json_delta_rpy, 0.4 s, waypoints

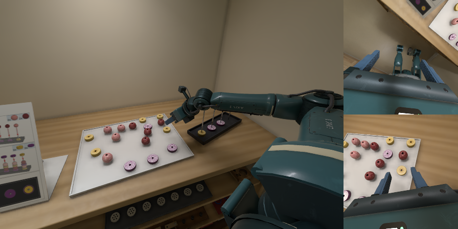R 515 -425 92, 70 7 -71, 10 -99 0, 53. L 375 181 323, 0 0 -100, 0 -100 0, 110. Base. Head -41 31. Camera 97 -59 452, 65 -56 -51, -66 -76 0

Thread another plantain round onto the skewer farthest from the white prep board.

{"right": {"position": {"x": 34.2, "y": 5.0, "z": -22.8}, "rotation": {"roll": 0.0, "pitch": -0.2, "yaw": 0.0}}, "left": {"position": {"x": 0.1, "y": -0.1, "z": 0.4}, "rotation": {"roll": 0.0, "pitch": 0.1, "yaw": 0.0}}, "base": {"forward": -0.3, "left": 0.1, "turn_left": 0.0}, "head": {"pan": 0.1, "tilt": 0.0}}
